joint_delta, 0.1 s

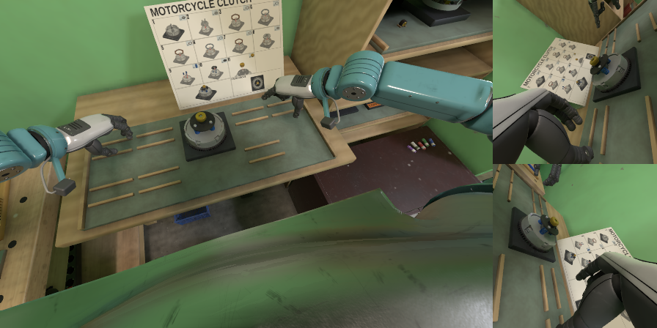R joints 45 69 -54 124 49 -41 11, 469 -231 125, 32 1 -95, 67 70 23, 64, tips 15 -7 124, 15 100 125, 7 44 74. L joints 82 69 -95 124 44 -33 26, 471 216 127, 30 -2 -95, -66 72 -22, 36, tips 15 -21 124, 24 -72 125, 6 -72 125. Torso joints 354. Base. Camera 113 -18 530, 44 -14 -89, -29 -96 0

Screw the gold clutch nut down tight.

R500500500499500499500501t500500500i500500500m500500499 L489521503503482513502499t501500500i500500500m500500500 B500500500
